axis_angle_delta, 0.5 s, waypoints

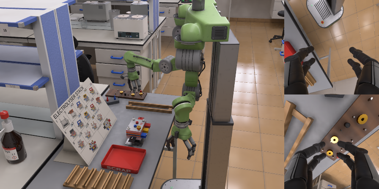R 413 -416 69, -9 -2 -100, 50 -87 -3, 31, tips 18 -24 146, 18 23 146, -18 23 146, -18 -24 146. L 113 347 131, 0 0 -100, -83 56 0, 93, tips 18 54 147, 18 -54 147, -18 -55 146, -18 55 147. Base. Camera 180 1517 1076, 8 -88 -48, -100 -8 -4

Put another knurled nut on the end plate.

right position: 0.7 -1.0 0.0; rotation: 0.02 -0.01 1.00 38.1; index: 0.0 0.0 0.0; middle: 0.0 0.1 0.0; ring: 0.0 0.0 -0.1
left position: 0.0 0.1 0.0; gripper: 9.4; thumb: 0.0 0.0 0.0; index: 0.0 -0.1 0.0; middle: 0.0 -0.1 0.0; ring: 0.0 0.1 0.0
base: 0.0 0.0 0.0
